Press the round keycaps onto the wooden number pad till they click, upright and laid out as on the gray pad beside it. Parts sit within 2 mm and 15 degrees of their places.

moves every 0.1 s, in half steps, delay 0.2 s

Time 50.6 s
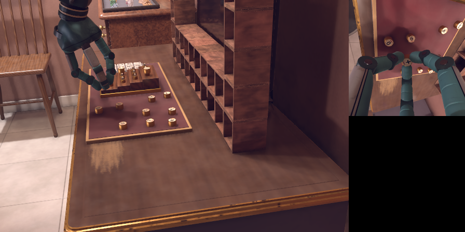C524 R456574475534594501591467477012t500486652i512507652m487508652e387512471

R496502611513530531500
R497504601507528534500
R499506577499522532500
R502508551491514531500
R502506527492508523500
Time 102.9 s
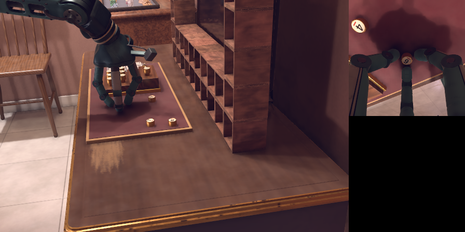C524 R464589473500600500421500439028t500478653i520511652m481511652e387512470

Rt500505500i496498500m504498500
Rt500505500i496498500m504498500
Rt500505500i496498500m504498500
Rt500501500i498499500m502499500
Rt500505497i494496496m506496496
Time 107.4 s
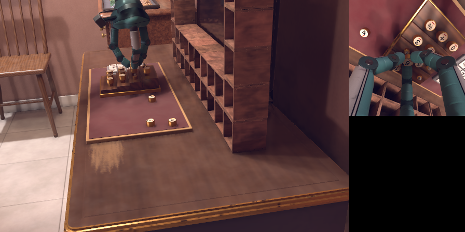C524 R471575502500600500468500595011t500488651i513508651m488507651e409507485

R500518500i468483474m532482474
R500516500i468483475m532483474
R500516500
R498518500i468483475m532483474
R498522500i468483475m532483475
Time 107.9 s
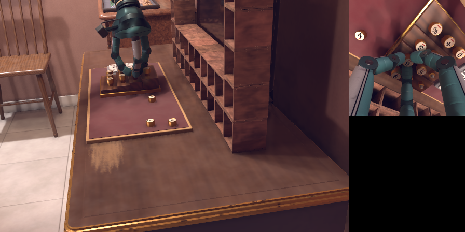C524 R471580502500600500467500594011t500488651i513508651m488507651e411506486

R498526500i468483475m532483475
R498526500
R498524500
R498514500
R498504500
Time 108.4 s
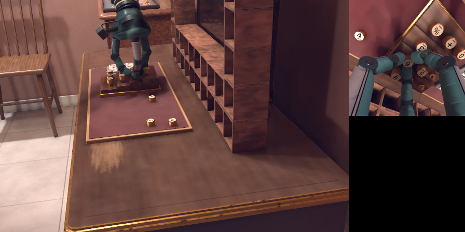C524 R471580502501600500467500594010t500488651i513507651m488507651e411506486

R498498500
R498494500
hold
hold
Rt500519489i475486483m525485482
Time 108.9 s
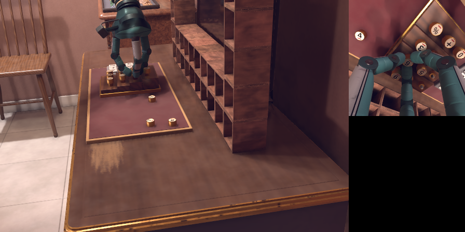C524 R471580502500600500467500594011t500488651i513507651m488507651e410507486

Rt500507496i491495495m509495495
Rt500499500i501500500m499500500
Rt500499500
Rt500499500i501501500m499500500
Rt500498499i501501499m499501499
hold
Ri502501499
R500496500t500497500i504502500m498501500
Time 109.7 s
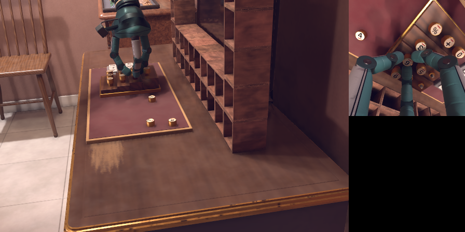C524 R471579502500600500467500594017t500485651i515509651m485509652e410507486

R500478500t500495501i506504501m497502501
R503462492500498500500t500495501i504502502m497502501
R523466457500488500500t500496501i501501501
R544486420500480500500
R550532407500478500500m499501500
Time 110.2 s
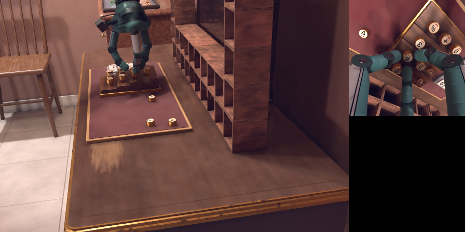C524 R471575502500600500467500594026t500480652i520512652m482510652e409507485

R545570416500480500500
R526556452500488500500
R511522486
hold
hold
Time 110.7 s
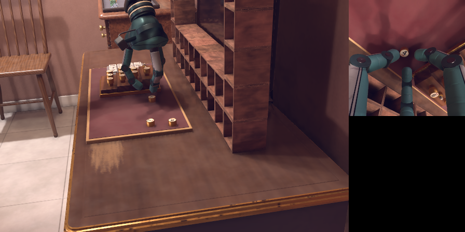C524 R482582482499600501452499587028t500478652i520511652m481511652e413507479

hold
hold
R500514500500498500500
R502526502500496500500
R500526502
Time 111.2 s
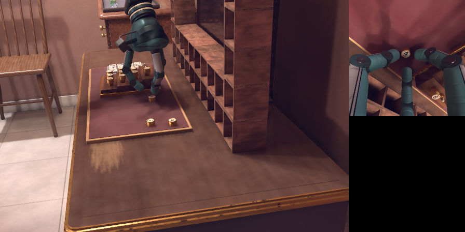C524 R482583482500600500451500587029t500478652i520511652m480511652e413507479

R500522500
R500516500
R500508500t500502500i499499500m502499500
Rt500504500i497498500m504498500
R500502500t500504500
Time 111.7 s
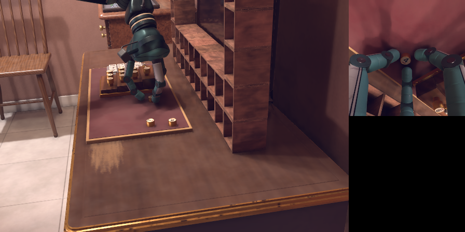C524 R482589482500600500450500587028t500478652i520511652m480511652e415506480

Rt500504500i497498500m504498500
R500500500t500504500i497498500m504498500
Rt500504500i497498500m504498500
Rt500504500i496498500m504498500
Rt500499500i499499500m501500500
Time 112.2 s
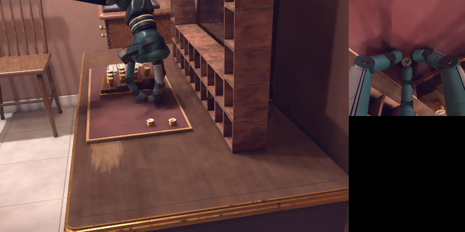C524 R482589483500600500450500587017t500484652i516509652m486508652e415506480

Rt500504498i495497497m506497497
Rt500509495i489493493m512493493
R500498500t500513494i485491491m516491490
R500480500t500512494
R500462502500502500500
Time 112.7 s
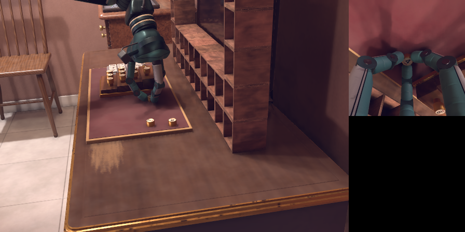C524 R482589483500600500450500587013t500486652i514508651m488507652e415506480

R497452506500514500500
R494450511500534498500
R490450525504566488500
R486452534510594479500
R483462540518606477500
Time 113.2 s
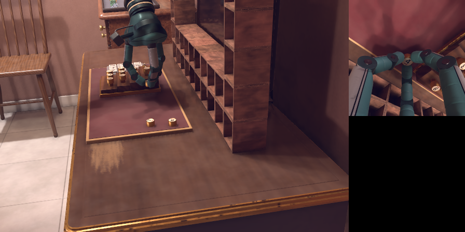C524 R481577485504600501475500597012t500486652i514508651m488507652e413506480

R481474539524610476500
R482482537532608477500
R482486537540608480500
R482488537545606487500
R484492538547604496500
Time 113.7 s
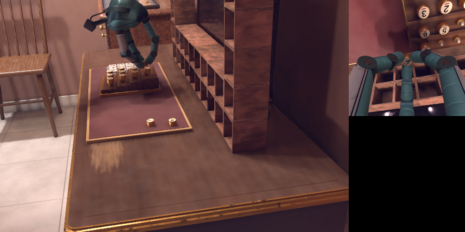C524 R477570496531595509564473572012t500486652i514508651m488507652e409508480

R485496538545602510500
R487500540543602523500
R489502541535604532500
R489506541526606539500
R489508541517608541500
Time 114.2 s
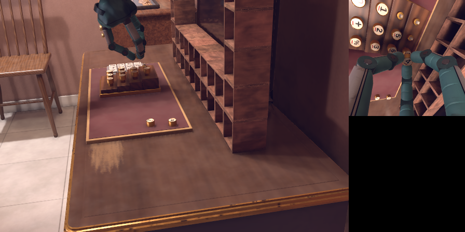C524 R473568506531595511594472478012t500486652i514508651m488507652e408508477

R489508541511608540500
R487510538502600535500
R488512533497588530500
R492510525497564518500
R496508513499540506500
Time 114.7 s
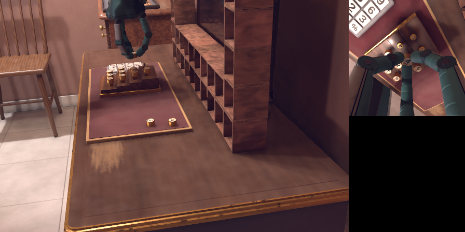C524 R469571516503600501541500409012t500486652i514508651m488507652e412507479

R497506506500520500500
hold
hold
hold
R500514500500492500500t500514492i482489489m518489488
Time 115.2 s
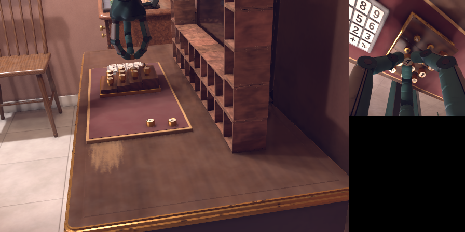C524 R468572518500600500523500403012t500486652i514508651m488507652e410508479

R500528502500488500500t500522486i473484480m527484479
R500528502500492500500t500525484i469482476m531482475
R500520500i469482475
R500516500m531482475
R500516500
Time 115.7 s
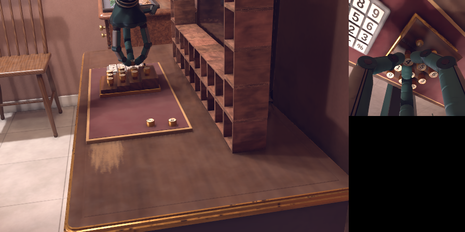C524 R468578519500600500528500404011t500488651i513508651m488507651e412507480

R500516500
R500518498
R498522498
R500526500
hold
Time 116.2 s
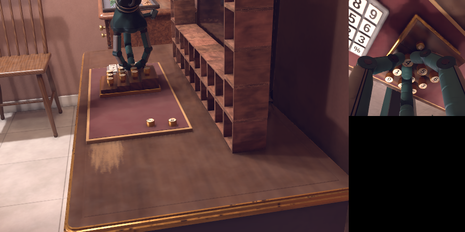C524 R468580519501600501528500404011t500488650i513507650m488507651e413506480

hold
R498510498
R498498498
R498494498
R498492498
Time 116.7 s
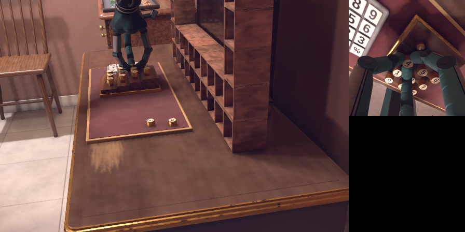C524 R468580519500600500528500404011t500488650i513507650m488507651e413507480

R498492498
hold
R500492498
hold
Rt500518489i476486483m525486482
Rt500506497i491495495m509495495
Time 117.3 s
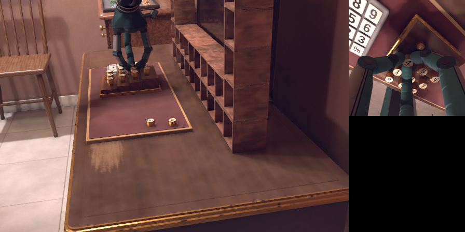C524 R468580519500600500528500404011t500488650i513507651m488507651e412507480

Rt500499500i501500500m499500500
Rt500499500
Rt500499500i501501500m499501500
Rt500499499i501501499m499501499
Rt500496500i504502500m495503500
Rt500494500i504503500
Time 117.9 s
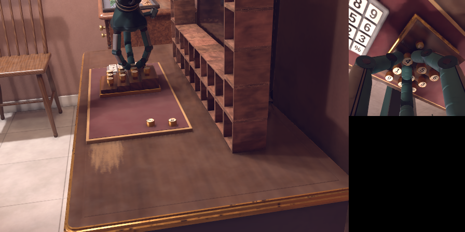C524 R468579518500600500528500404016t500485651i515509652m486508652e412507480

Rt500494501i503502501
hold
R498498502m499501500
R498484502t500499501
R500470498
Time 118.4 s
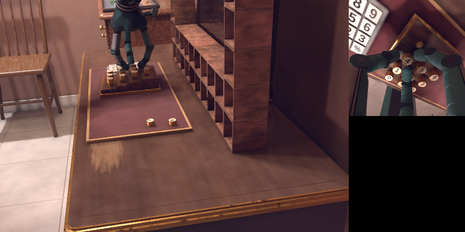C524 R468579518500600500528500404027t500478652i519511652m481511652e412507480

R507468485500508500500
R514474468500522500500
R523484437500542500500
R532494408500560500500
R538498397500568500500
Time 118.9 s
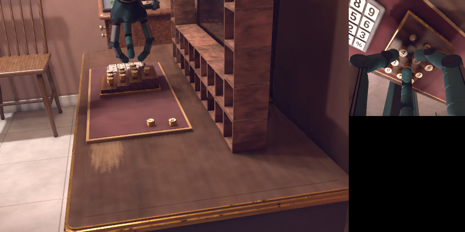C524 R470572514500600500517500402029t500477653i519511652m480511652e409508477

R538502395500568500500
R540506397498568500500i501500501
R538512397498570500500
R538514397498570500500
R538516395498570500500
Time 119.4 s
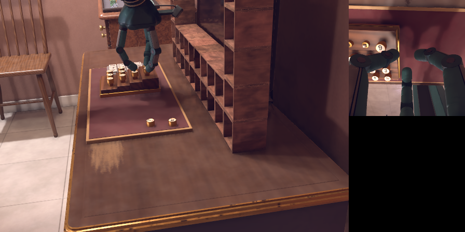C524 R480573486500600501456500410029t500477653i520512652m480511652e407509470

R540518395498568500500
R540518397498568500500
R536520407498562500500
R532522418498554498500
R522524441498540498500
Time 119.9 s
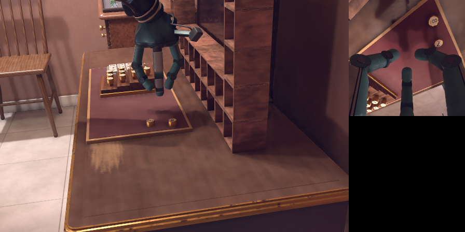C524 R490577461499600501414500449030t500477653i520512653m480511652e411508465

R512524464498524500500
R507516485498510500500
R503506496498504500500
hold
hold
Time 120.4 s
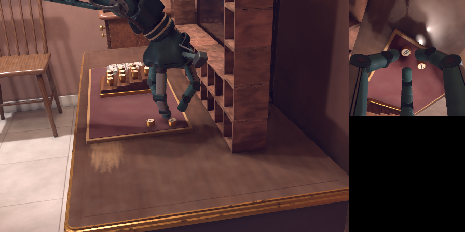C524 R495583447500600501402500479030t500477653i520512653m480511652e417505461

R500514502
R502526502
R502528500
R500522500
R500514500
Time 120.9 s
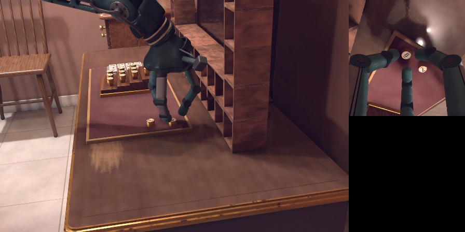C524 R495585447500600500402500479030t500477653i520512653m480511652e419504461

R500508500t500503500i497498500m502499501
Rt500505500i495497500m504498501
Rt500505500i495497500m504498500
Rt500505500i495497500m505497500
Rt500505500i495497500m505497500
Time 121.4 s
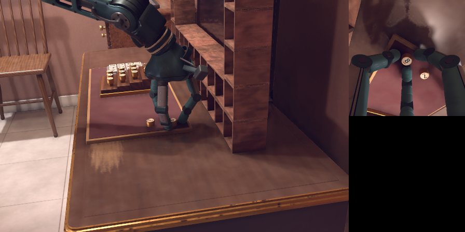C524 R495589447500600500402500479025t500480653i518510653m482511653e420503460

Rt500505500i494497500m505497500
Rt500501499i498499499m502499499
Rt500506497i492495495m508495495
Rt500511494i486492491m514492491
Rt500514493i483490489m517490489
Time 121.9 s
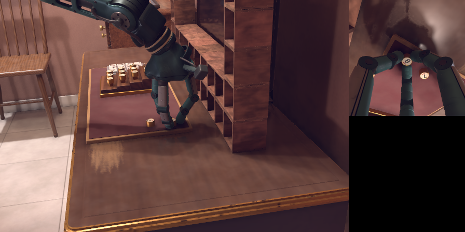C524 R495589447500600500402500479015t500484653i513508654m486508654e420503460

R500498500
R500488500
R497476504500498500500m516491491
R491466515500486500500
R482462534500470500500
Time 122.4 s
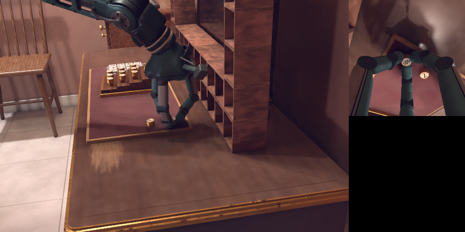C524 R495587447500600500402500479012t500485652i512507652m487507652e419504461

R471460566500444500500
R464462595500420500500
R461464609500408500500
R465468612502406502500
R469470612502406502500
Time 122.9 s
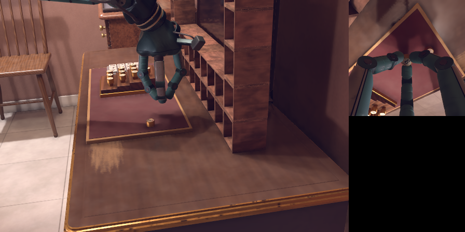C524 R488577463501600499423500436012t500485652i512507652m487507652e410508466

R471474613502406500500
R475482613502406500500
R477490614502406502500
R480496606502414502500
R486500593502426502500i485491491m516490490
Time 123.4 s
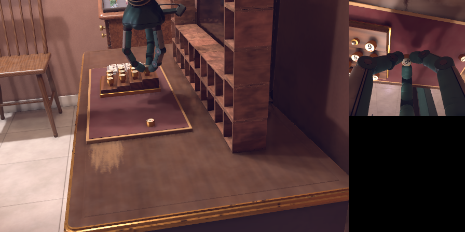C524 R480571493501600499499499400012t500485652i512507652m487507652e415506473

R495502568502446502500
R499500542502466500500
R501500518500484500500
Ri485491491m515490491
Ri485491491m515490491
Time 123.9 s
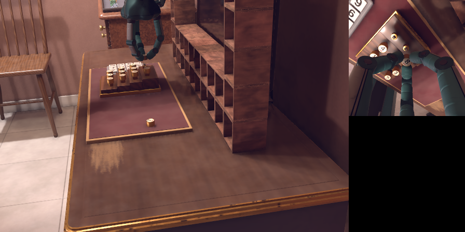C524 R477571512500600500549500413012t500485652i512507652m487507652e423502480

R498500500502502500500i485491491m515490490
Ri485491491m515490490
R500500500i485491491m515490491
R502502500t500516491i482489488m519488488
R502514500500502500500t500524485i472483478m528482478
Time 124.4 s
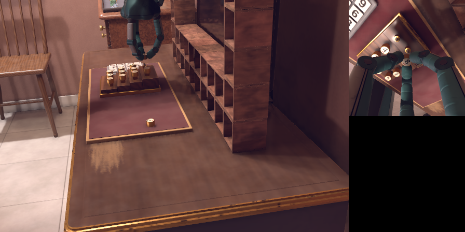C524 R477571512500600500549500413012t500485652i512507652m487507652e423502480

R502528500500506500500t500527482i469481474m532480474
R500528500i469481474m532480473
R500520500i469481474m532480473
R500516500m532480473
R500516500m532480473
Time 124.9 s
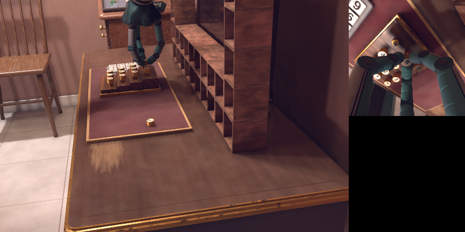C524 R477576512500600500547500411011t500486651i511507652m487507652e424502480

R500518500t500526483m532480473
R500518500m532480473
R498522500i469482475m532480474
R498526502m532480474
R498526502t500526484i468482474
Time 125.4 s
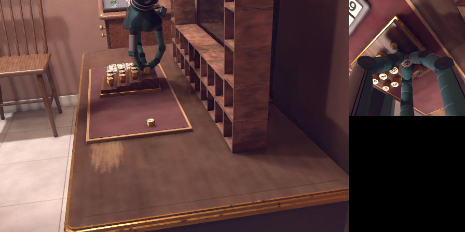C524 R478578512501600501547500412011t500487651i511506651m487507651e425501481

R498522502
R498512502
R496500501
R496496501
R496492501
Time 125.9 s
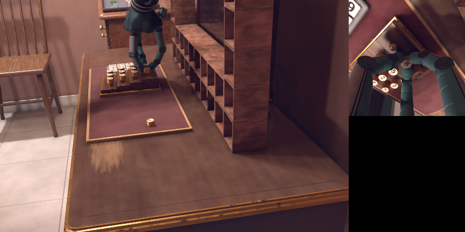C524 R478579512500600501547500411010t500486651i511506651m487508652e425501481

hold
R496494501500500500500
hold
hold
Rt500514493i482490489m518489489
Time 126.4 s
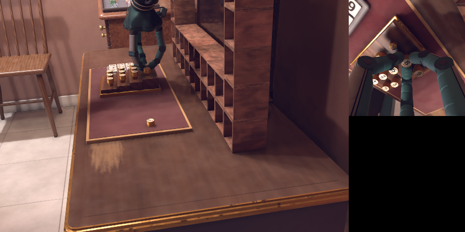C524 R478578512500600500546500411011t500486651i511506651m487507652e424502481

Rt500499500i499500500m501500500
Ri501500500m499500500
Rt500499499i501500499m499501499
Rt500499499i501500499m499501499
R500498500t500497500i500500499m498501500
Rt500495501i504503499m496502500
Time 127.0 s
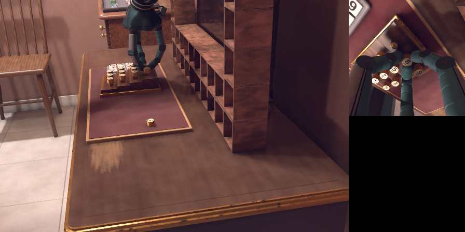C524 R477578512500600500546500411016t500484651i514508652m485509652e424502481

Rt500495501i506503500m496502500
hold
Rt500498500i502501500
R500492500i500500501
R500478500t500499500
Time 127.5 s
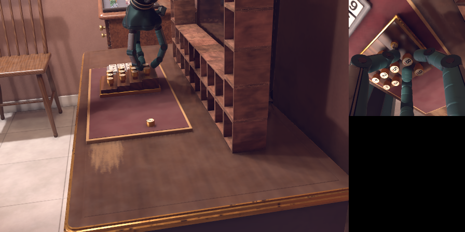C524 R478577512500600500546500411028t500478652i520511652m481511652e424502481

R499472494501492496500
R499474480504480487500
R501482456504456476500
R502488427499426469500
R503492411490406466500
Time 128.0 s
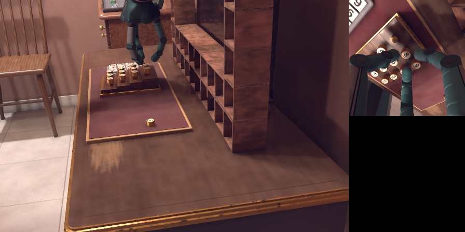C524 R478572509507600502556498417028t500477652i520511653m481511652e419504478

R503496407480402464500
R505500408471402469500
R505506408463404478500
R507512408461404493500
R509518408460404511500
